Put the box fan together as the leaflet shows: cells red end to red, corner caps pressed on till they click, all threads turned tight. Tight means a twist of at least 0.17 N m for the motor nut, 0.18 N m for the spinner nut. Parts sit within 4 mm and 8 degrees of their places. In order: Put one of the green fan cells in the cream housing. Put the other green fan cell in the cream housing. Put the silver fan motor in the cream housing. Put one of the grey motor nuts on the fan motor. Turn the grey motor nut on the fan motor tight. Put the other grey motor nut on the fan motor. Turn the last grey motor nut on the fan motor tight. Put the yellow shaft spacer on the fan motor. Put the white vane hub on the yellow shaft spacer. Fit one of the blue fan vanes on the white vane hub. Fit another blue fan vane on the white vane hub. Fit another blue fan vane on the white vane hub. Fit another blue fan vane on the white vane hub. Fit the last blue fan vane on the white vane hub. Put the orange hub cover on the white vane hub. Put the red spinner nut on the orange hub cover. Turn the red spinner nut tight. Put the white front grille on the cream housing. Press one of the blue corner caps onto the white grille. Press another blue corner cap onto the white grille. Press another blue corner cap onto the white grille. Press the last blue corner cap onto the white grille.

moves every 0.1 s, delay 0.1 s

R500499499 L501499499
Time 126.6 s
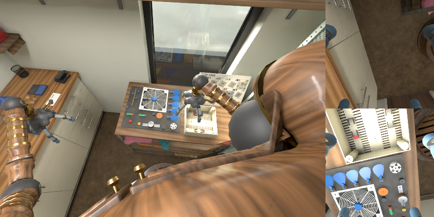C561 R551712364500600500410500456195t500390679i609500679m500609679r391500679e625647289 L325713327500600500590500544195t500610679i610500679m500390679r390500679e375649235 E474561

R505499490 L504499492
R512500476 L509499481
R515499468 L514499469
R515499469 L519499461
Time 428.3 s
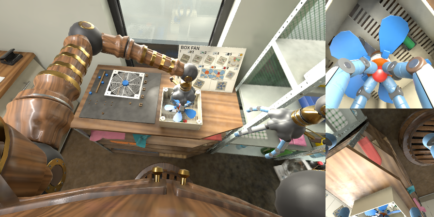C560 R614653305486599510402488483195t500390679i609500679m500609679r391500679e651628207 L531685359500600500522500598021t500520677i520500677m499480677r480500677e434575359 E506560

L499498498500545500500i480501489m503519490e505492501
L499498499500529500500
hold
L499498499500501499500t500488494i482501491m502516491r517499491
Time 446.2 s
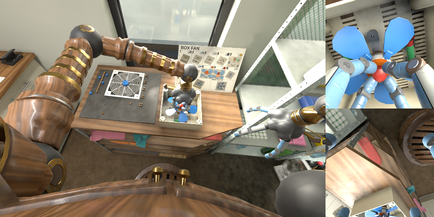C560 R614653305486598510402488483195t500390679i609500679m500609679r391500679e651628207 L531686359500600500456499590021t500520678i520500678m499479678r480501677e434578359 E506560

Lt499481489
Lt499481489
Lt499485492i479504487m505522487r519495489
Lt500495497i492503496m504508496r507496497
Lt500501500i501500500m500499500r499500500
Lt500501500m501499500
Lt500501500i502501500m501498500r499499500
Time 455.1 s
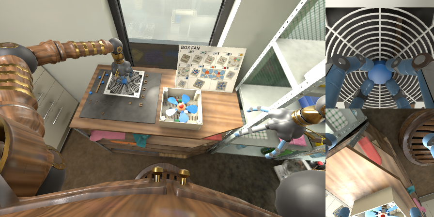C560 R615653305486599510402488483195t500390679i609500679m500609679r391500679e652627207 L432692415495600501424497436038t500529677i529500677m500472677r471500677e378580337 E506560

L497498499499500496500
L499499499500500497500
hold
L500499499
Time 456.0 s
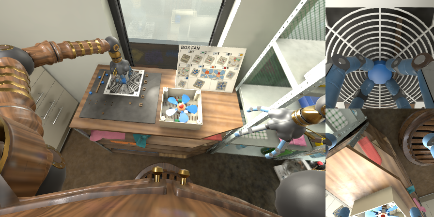C560 R615653305486599510402488483195t500390679i609500679m500609679r391500679e652627207 L432690415500600500424500435038t500529677i528500677m500472677r471501677e376581335 E506560

L511488482e497493499
L516488475e495491498
L520486470
L521485467
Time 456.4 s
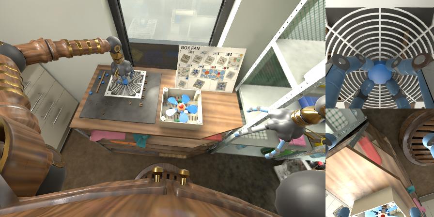C560 R615653305486599510402488483195t500390679i609500679m500609679r391500679e652627207 L438684406500600501424500435038t500529677i528500677m500472677r471501677e373576334 E506560

L521484467
L522485466e498491499
L522485466e499490500
L523486468e503492503
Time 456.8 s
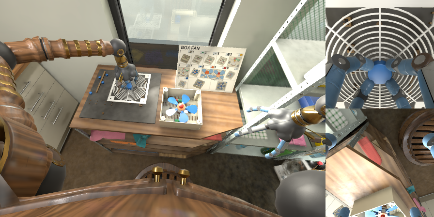C560 R615653305486599510402488483195t500390679i609500679m500609679r391500679e652628207 L448678392500600501424500435038t500529677i528500677m500472677r471501677e370572332 E506560

L526487469e504495504
L530489472e509496508
L533491476i474502485
L536494480
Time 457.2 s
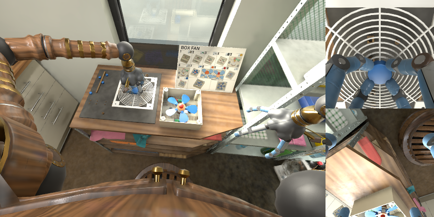C560 R615653305486599510402488483195t500390679i609500679m500609679r391500679e652628207 L461673379500600501424500435038t500529677i528500677m500472677r471501677e372569334 E506560

L538497483
L539498486e528505519
L540499488e531502520
L540499489499500499500
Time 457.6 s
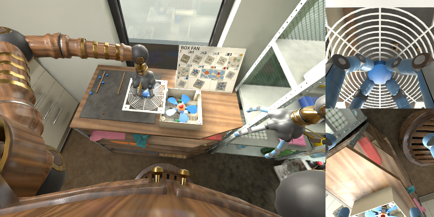C560 R615653305486599510402488483195t500390679i609500679m500609679r391500679e651628207 L478672372500600500424500435038t500529677i528500677m500472677r471501677e382570341 E506560

L540499489
L540499488
L539499488e536504516
L539499489
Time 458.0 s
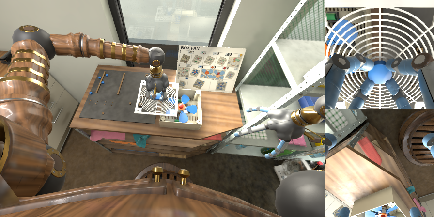C560 R615653305486599510402488483195t500390679i609500679m500609679r391500679e651627207 L497672368500600499424499435038t500529677i528500677m500472677r471501677e396573349 E506560

L540498489
L540499488e539504512
L539499488e538505510
L537499489i474502485m500524486r526502485e537506508
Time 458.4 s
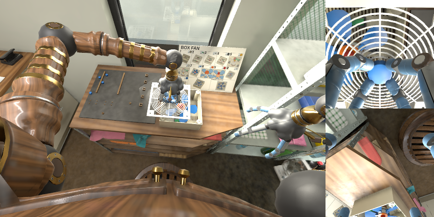C560 R615653305486599510402488483195t500390679i609500679m500609679r391500679e651627207 L515672363500600499424499435038t500529677i528500677m500472677r471501677e412574355 E506560

L534499490
L528499492
L520498493
L510499496
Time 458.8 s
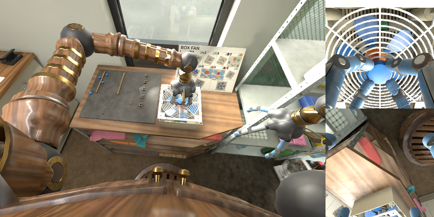C560 R614653305486599510402488483195t500390679i609500679m500609679r391500679e651627207 L529672360500600499424499435038t500529677i528500677m500472677r471501677e426577358 E506560

hold
hold
hold
hold
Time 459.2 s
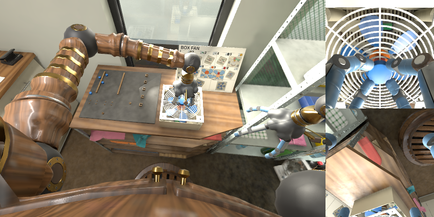C560 R614653305486599510402488483195t500390679i609500679m500609679r391500679e651627207 L531672359500600499424500435038t500529677i528500677m500472677r471501677e429577358 E506560

hold
L499502499
L499506499
L499507499
L499505499
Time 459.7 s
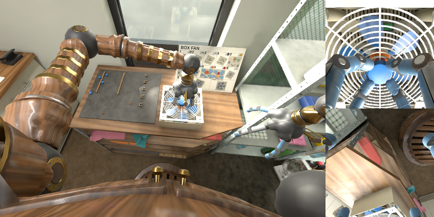C560 R614653305486598510402488483195t500390679i609500679m500609679r391500679e651627207 L531674359500600499424500435038t500529677i528500677m500472677r471501677e429579358 E506560

L499502499500500501500
L499500500e505497501
L499500500
hold
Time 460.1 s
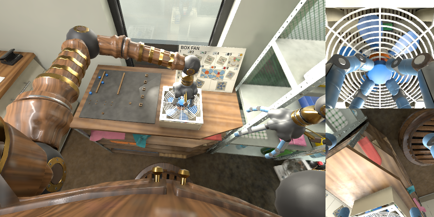C560 R614653305486598510402488483195t500390679i609500679m500609679r391500679e651627207 L531675359499600499424499435038t500529677i528500677m500472677r471501677e430579358 E506560

L498500499i474503485m500523487r526503485
L498500498
L499500498
L500500499
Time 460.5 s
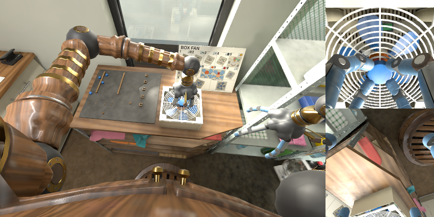C560 R614653305486599510402488483195t500390679i609500679m500609679r391500679e651627207 L531676359499600499424499435038t500529677i528501677m500472677r471501677e430579358 E506560

L500502499
L499504499
L498505499
L498504499
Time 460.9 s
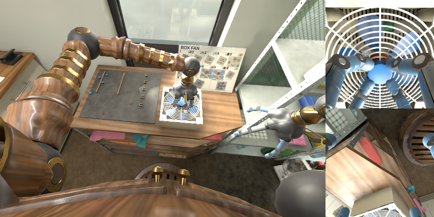C560 R614653305486598510402488483195t500390679i609500679m500609679r391500679e651627207 L531677359499600499424499435038t500529677i528501677m500472677r471501677e430580358 E506560

L499502499
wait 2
Lt500491496i486502494m500512495r514501494
Lt500501500i499500500m500501500r501500500
Li501500500m500499500r499500500
Lt500501500i501500500m500498500r499500500
Lt500501500i502500500r498500500
Lt500502500i503500500m500497500r498500500
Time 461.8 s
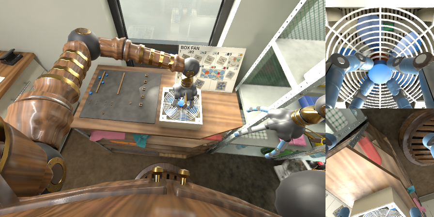C560 R614653305486598510402488483195t500390679i609500679m500609679r391500679e651627207 L531678359499600499424499435042t500532678i531501678m500470678r469501678e431581358 E506560

Lt500507500i509500500m500491500r492499500
Lt500509501i510499501m500489501r490499501
Lt500509501i510499501m500489501r489499501
Lt500507501i508499502m500492502r491499502
Lt500502500i504499501m500496501r496499501
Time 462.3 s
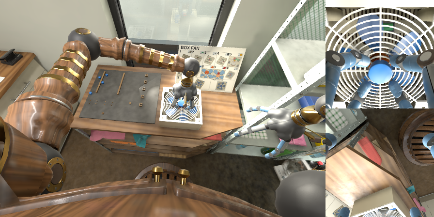C560 R614653305486598510402488483195t500390679i609500679m500609679r391500679e651627207 L531678359499600499424499435060t500540678i539500678m500461678r461500678e431581358 E506560

Lt500497499i496500499m500503499r504500499
Lt500490498i488500497m500511497r512500497
Lt500486495i481500493m500519493r519500493
L499496499t500488495i483500493m500517493r517500493
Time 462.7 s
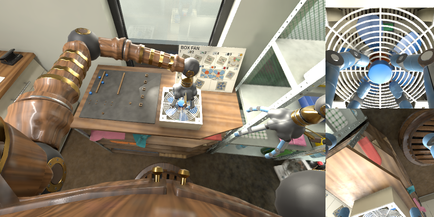C560 R614653305486598510402488483195t500390679i609500679m500609679r391500679e651627207 L531678359499600499424499435056t500538678i537500677m500463677r463500677e431581358 E506560

L499488499t500507503i509500504m500491504r491500504
L499482499t500510505i513500505m500486506r487500505
L499478499t500510504i514500505m500486506r486500505e500485502
L499482499t500503500i505500501m500495501r496500501e499489501
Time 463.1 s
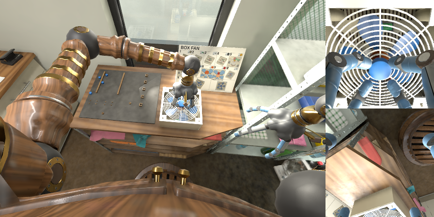C560 R614653305486598510402488483195t500390679i609500679m500609679r391500679e651627207 L531674359499600499424499435055t500538678i536500678m500464678r463500678e430579358 E506560

L499491499t500499500i499500500m500500499e499497500
Lm500502499r502500499e500501500
Lt500499500
hold
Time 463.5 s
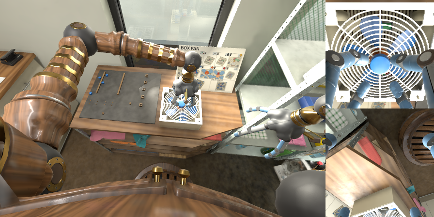C560 R614653305486598510402488483195t500390679i609500679m500609679r391500679e651628207 L531670359500600499424499435061t500540679i541500679m500459679r459500679e429576359 E506560

L491500501t500493499i494500499m500505500r506500500
L476502504500499500500t500488500i488500500m500510500r511500500
L460503508500498499500t500488500i487500500m500512500r512500500e464498494
L447504511500498499500t500499500i496500500m500505500r505500500e452496490
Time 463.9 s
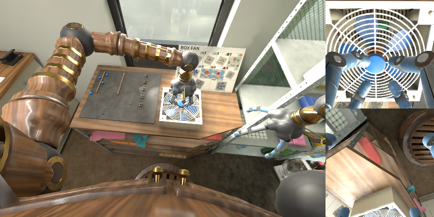C560 R614653305486598510402488483195t500390679i609500679m500609679r391500679e651628207 L526670360499600499424499435049t500533679i535500679m500464679r464500679e424576358 E506560

L440505512500497500500t500494497i491500495m500510496r510500496e450496487
L439505512500497500500t500497500i497500500m500502500r503500500e448497483
L439505512500497500500t500499499i497500499m500503499r503500499e450498480
L440505513500497501500t500493497i488500495m500512495r512500495e451496478
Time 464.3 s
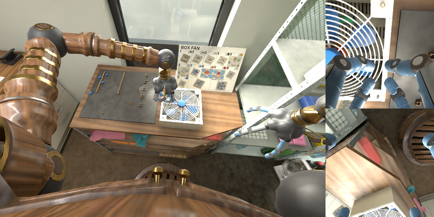C560 R615653305486598510402488483195t500390679i609500679m500609679r391500679e651627207 L502672366500600500427500432032t500525678i525500677m500474677r475500677e402574351 E506560

L439506512500497501500t500499501i500500501m500500501r500500501e454496476
L439506513500497500500t500500501i499500500m500501500r501500500e457496474
L439505513500497500500t500495497i492500496m500508496r508500496e460495473
L438505513500497501500t500500501i501500501m500499501r499500501e462494472
